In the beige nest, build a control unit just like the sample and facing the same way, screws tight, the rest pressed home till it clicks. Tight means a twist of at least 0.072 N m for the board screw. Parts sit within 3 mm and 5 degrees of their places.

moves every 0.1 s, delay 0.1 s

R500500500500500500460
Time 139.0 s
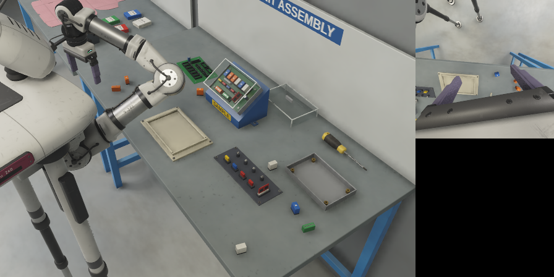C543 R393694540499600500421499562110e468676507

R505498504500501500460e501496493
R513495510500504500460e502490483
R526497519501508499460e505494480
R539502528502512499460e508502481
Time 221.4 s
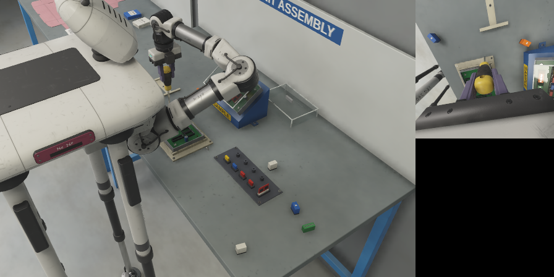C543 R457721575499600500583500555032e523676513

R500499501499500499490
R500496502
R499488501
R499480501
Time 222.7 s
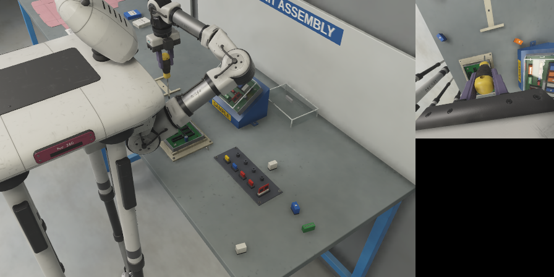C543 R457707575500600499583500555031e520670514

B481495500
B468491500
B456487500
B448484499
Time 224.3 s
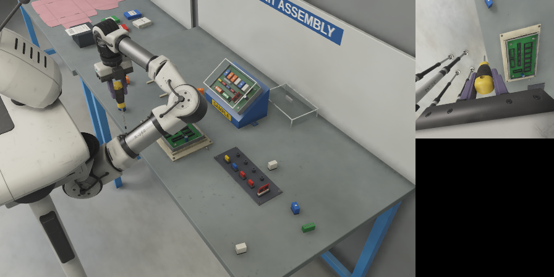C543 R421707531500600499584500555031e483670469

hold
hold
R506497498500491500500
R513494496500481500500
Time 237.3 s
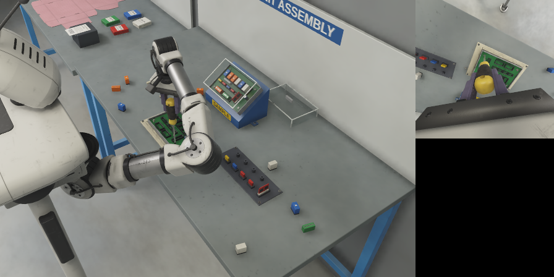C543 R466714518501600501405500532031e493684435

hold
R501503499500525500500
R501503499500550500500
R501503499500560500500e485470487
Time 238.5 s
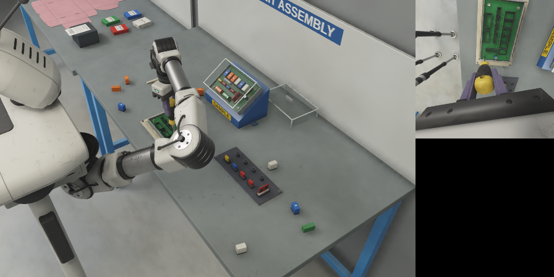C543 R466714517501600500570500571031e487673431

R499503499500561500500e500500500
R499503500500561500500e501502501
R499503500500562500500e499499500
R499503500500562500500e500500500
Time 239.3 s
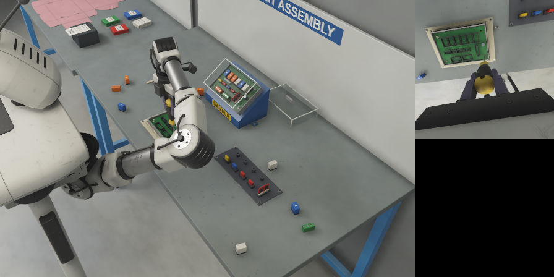C543 R465714517500600500554500416031e487673431

R500503501500562500500e501501500
R500503501500562500500e502504501
R500502501500553500500e500500500
R500497500500512500500
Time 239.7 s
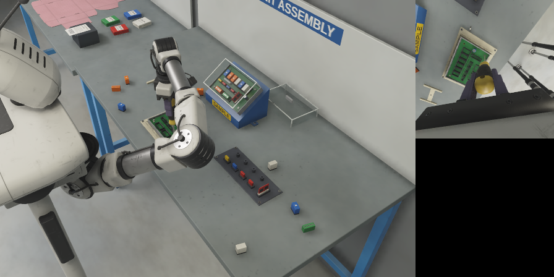C543 R465714517499600500468500405031e487673431

R500492499499467500500
R500492499499445501500e511520511
R500497499499441501500
R500500499500440500500e507514506
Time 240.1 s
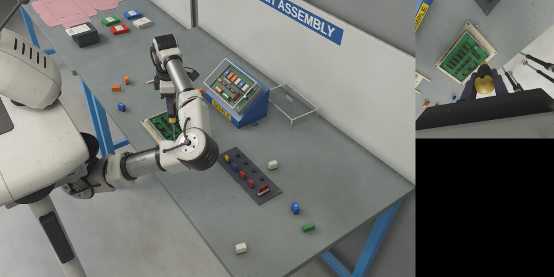C543 R465712517499600499514500401031e490678433

R500500499500440500500e502504501
R501499499500440500500e501503501
R501500500500440501500e501502500
R501500500500440501500e499497498
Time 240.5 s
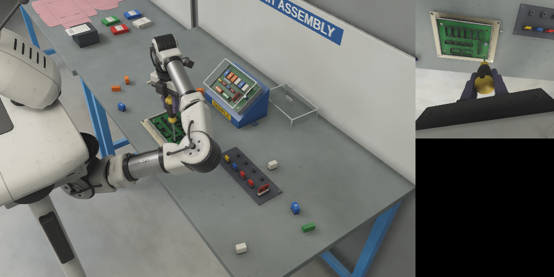C543 R466712517500600499586500449031e492682435

R501500499500440500500e498496498
R501500500500439500500e501502500
R501500500500439500500e501502501
R501500501500440501500e500500500
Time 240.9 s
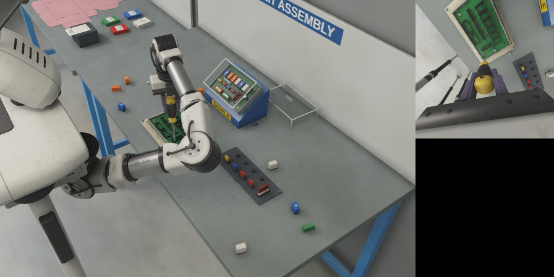C543 R466712517500600499593500536031e492682435

R501500501499440501500e498496499
R501500501499440500500e500500500
R501501501500440500500e501502500
R500502501500440500500e500500499
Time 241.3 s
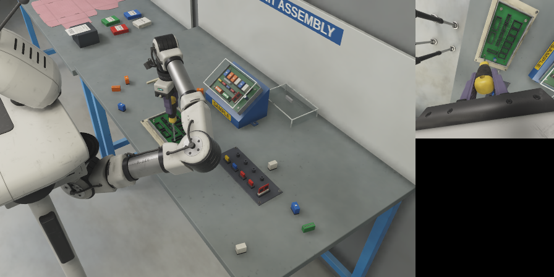C543 R466712517501600499530500595031e492682435

R500502501500440501500e499498498
R499502501499440501500e500500501
R499502501500440500500e501502500
R499504501500439500500e500501499
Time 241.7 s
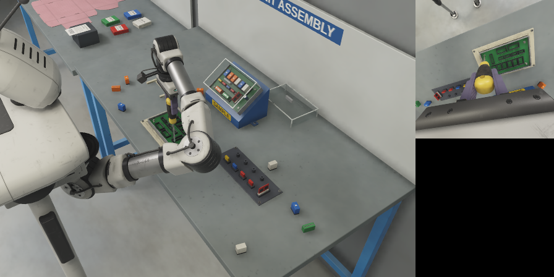C543 R466713517500600500444500583031e492682435

R500506500500443500500e502506501
R500504500499465500500e503507503
R500503500499487500500
hold
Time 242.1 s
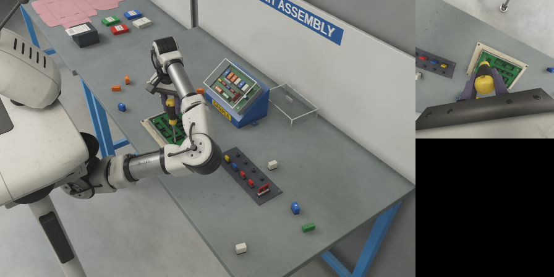C543 R466714518500600501405500532031e493684435

hold
R501502500500526500500
R501502499500551500500
R501502499500560500500e485469487
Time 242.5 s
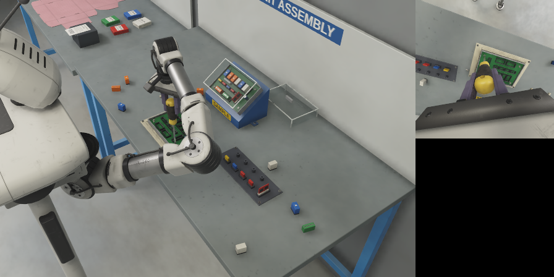C543 R466714518500600501416500554031e492682435

R500502499500561500500e488477491
R500502499500562500500e495492497
R500502498500561500500e498497499
R500502498500561500500e500500499
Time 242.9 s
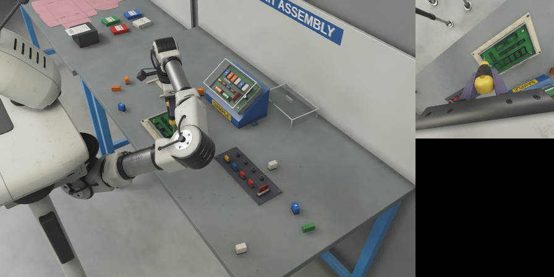C543 R466714517501600500489500599031e488674431

R499502498500561500500e500500500
R499502499500561500500e498497499
R499502499500561500500e499498499
R499502499500561500500e501502501
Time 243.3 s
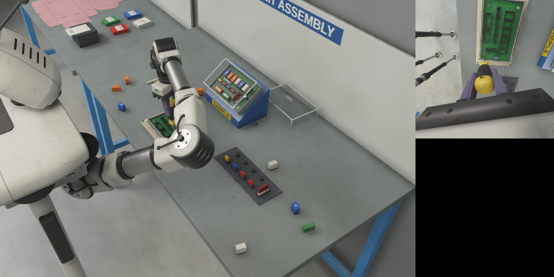C543 R466714517501600500571500571031e487673430

R499502499500561500500e502503501
R499502500500561500500e502503501
R499502500500561500500e499499500
R499502500500561500500e499499500
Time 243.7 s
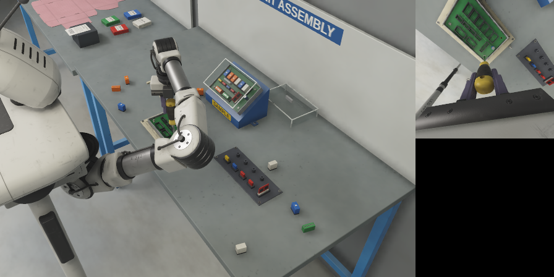C543 R466714517500600499599500489031e487673431

R499502500500561500500e502503501
R499502501500561500500e502502502
R499502501500561500500e501501501
R500502501500562500500e500500500
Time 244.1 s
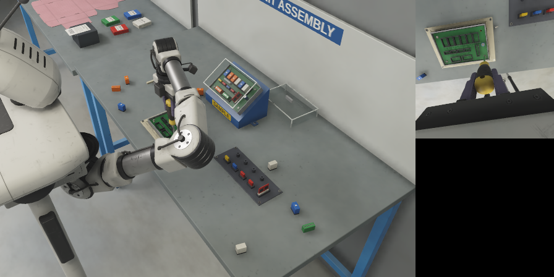C543 R465714517499600500553500415031e487673431

R500502501500562500500e500501501
R500502501500561500500e502504502
R500501501500552500500e500500501
R500497500499511500500
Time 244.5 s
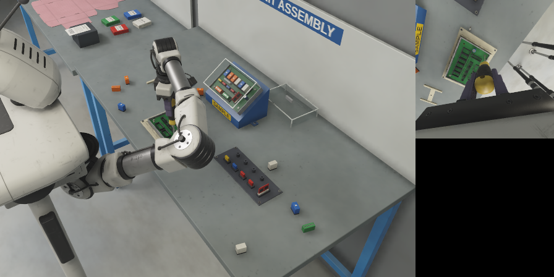C543 R465714517499600500468500405031e487673431

R500492499499467500500
R500492499499445501500e511520510
R500496499500441501500e511523511
R500499499500440500500e506513506
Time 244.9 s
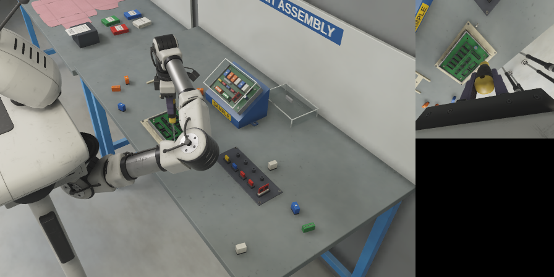C543 R465712517499600499514500401031e490678434

R500500499500440500500e502504501
R501500499500440500500e501503501
R501500499500440500500e501502500
R501500500500440501500e499497498
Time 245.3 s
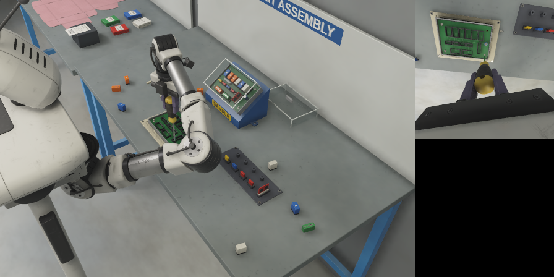C543 R466712517500600499586500449031e492682435

R501500500500439501500e498496498
R501500500500439500500e500501501
R501500500500440500500e501502501
R501500500499440500500e499497499
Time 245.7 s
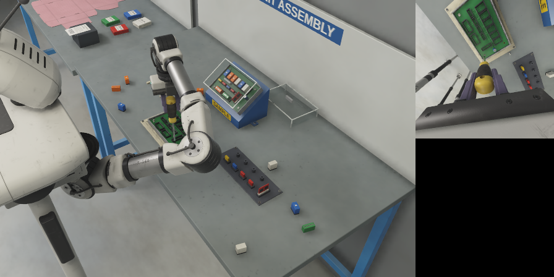C543 R466712517500600499593500536031e492682435

R501500501499440500500e498496499
R501500501500440501500e501503501
R501501501500440501500e501502500
R500502501500440501500e499497498
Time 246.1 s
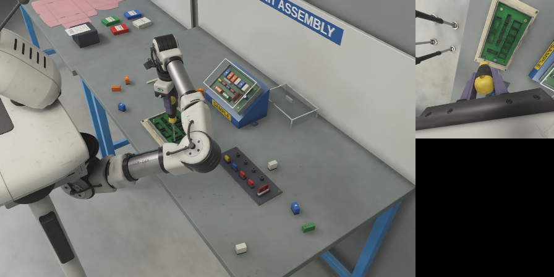C543 R466712517500600500530500595031e492682435

R500502501500440500500e499498499
R500502501500439500500e501503501
R500502501499439500500e501502501
R499504501499440500500e500500500
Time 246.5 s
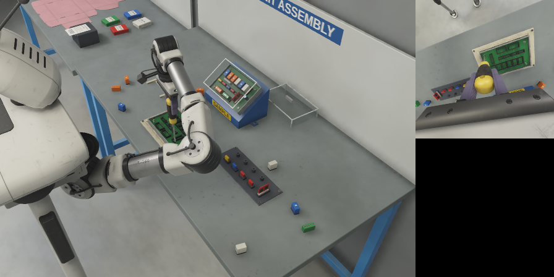C543 R466713517500600500444500583031e492682435

R499506501500444501500e502506503
R499504500500465501500e503508502
R500502500500487500500
hold
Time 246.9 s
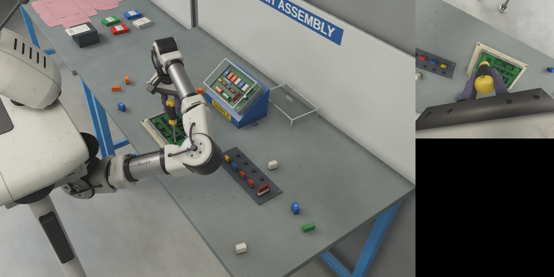C543 R466714518500600501405500532031e493684435

hold
R500502500499525500500
R501502499500550500500
R501502499500561500500e485470487
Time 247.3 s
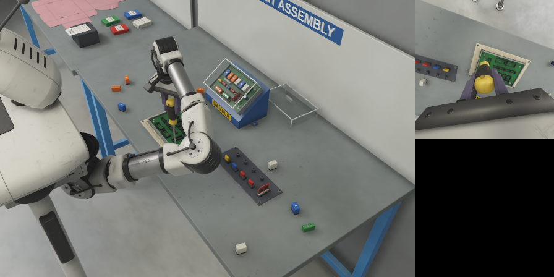C543 R466714518500600500415500553031e492682435

R501503499500562500500e488477491
R500503499499562500500e493487495
R500502499500561500500e498496499
R500502498500561500500e501502500
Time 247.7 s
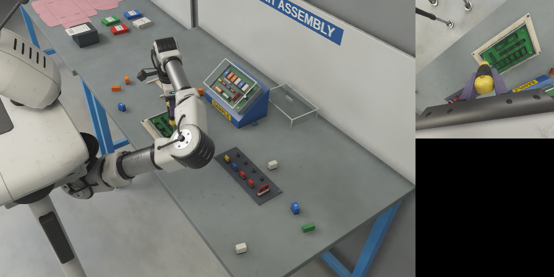C543 R466714517501600500489500599031e487673431

R499503498500562500500e502504500
R499503499500562500500e499498499
R499502499500561500500e499498499
R499502499500561500500e501502500
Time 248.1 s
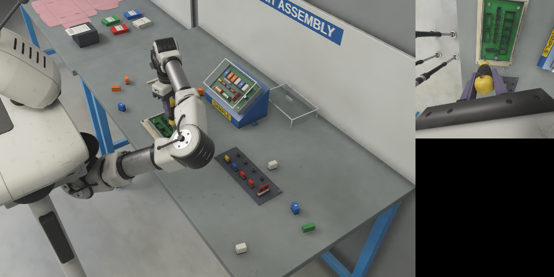C543 R466714517500600500571500571031e487673430

R499503499500562500500e501503501
R499502500500562500500e501502501
R498502500500562500500e500500500
R499502500500562500500e500500500
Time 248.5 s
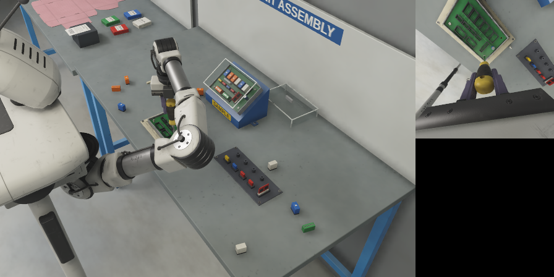C543 R466714517500600499599500489031e487673431

R499502500500561500500e502503501
R499502501500561500500e501502501
R499502501500562500500e500501501
R499502501500562500500e500500500
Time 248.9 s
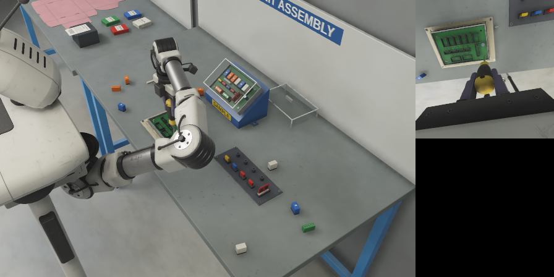C543 R465714517499600500553500415031e487673431

R500502501500561500500e501501501
R500502501500561500500e502504502
R500502501500554500500e500500501
R500497500500512500500
